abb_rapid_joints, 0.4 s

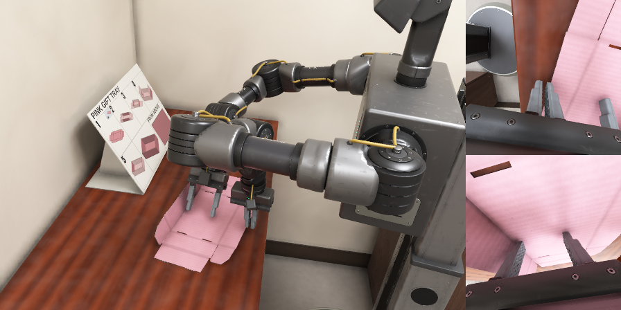R joints 74 17 -98 90 -46 -3 68, 512 26 17, 1 55 -83, -100 2 0, 66. L joints 88 2 -112 117 -71 -9 112, 355 40 28, -3 0 -100, 100 -2 -3, 6. Torso joints 728. Base. Camera 166 918 830, 23 -81 -54, -95 -31 6
T_ROB_R: MoveAbsJ [74.4,17.3,-97.6,89.7,-45.6,-3.2,67.7], vmax, fine, tool0;
T_ROB_R: g_MoveTo 65.6;
T_ROB_L: MoveAbsJ [88.4,1.6,-111.5,116.7,-70.7,-9.3,112.4], vmax, fine, tool0;
T_ROB_L: g_MoveTo 6.4;
Set_torso [728.2];
Set_base [0.0,0.0,0.0];

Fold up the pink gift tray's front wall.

T_ROB_R: MoveAbsJ [74.1,17.1,-97.9,89.2,-45.5,-3.4,67.4], vmax, fine, tool0;
T_ROB_R: g_MoveTo 65.9;
T_ROB_L: MoveAbsJ [86.4,1.4,-112.8,114.9,-70.1,-11.2,110.8], vmax, fine, tool0;
T_ROB_L: g_MoveTo 8.2;
Set_base [-0.1,0.0,0.0];
